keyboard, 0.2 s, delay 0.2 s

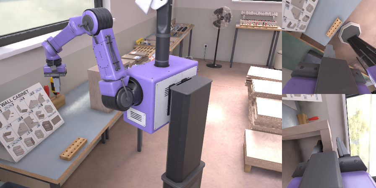R -237 572 1601, -100 1 3, -1 -100 1, 47. L -398 493 1112, 0 100 0, 99 0 10, 0. Base. Camera 1663, 0 42 91, 100 -1 0

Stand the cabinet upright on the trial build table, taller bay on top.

R> d34 f1 s16 L> d1
